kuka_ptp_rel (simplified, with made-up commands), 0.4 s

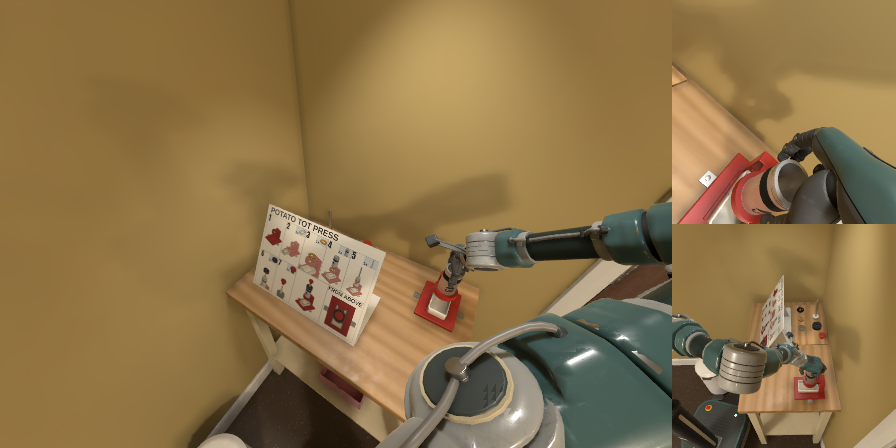R joints 48 123 -95 118 37 -39 104, 199 -605 166, -1 1 -100, 37 -93 -1, 60, tips 15 9 124, 24 84 126, 6 84 126, -10 40 66, -22 40 59. Torso joints 782. Base. Camera 112 -64 714, 57 -52 -64, -68 -73 0

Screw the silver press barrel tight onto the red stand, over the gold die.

PTP_REL {A1 -9.67, A2 0.61, A3 -1.61, A4 -11.94, A5 -11.18, A6 43.05, A7 -21.94}
GRIP(60.3)
SET_little({little_x -0.1, little_y -1.1, little_z 1.0})
